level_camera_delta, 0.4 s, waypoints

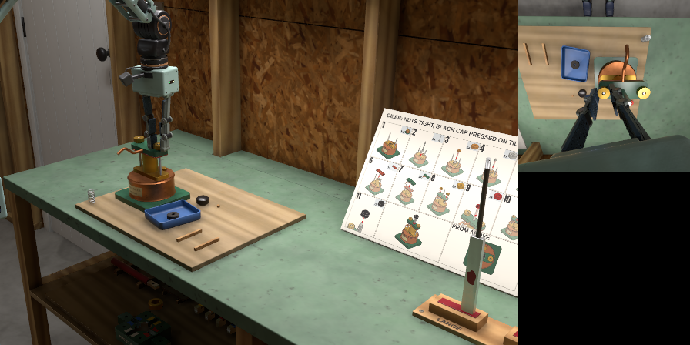R -247 474 1448, -1 100 0, -88 -1 48, 25. Base. Camera 650, 0 36 93, 100 0 0

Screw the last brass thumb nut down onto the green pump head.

R500502500498601500475 B500500500
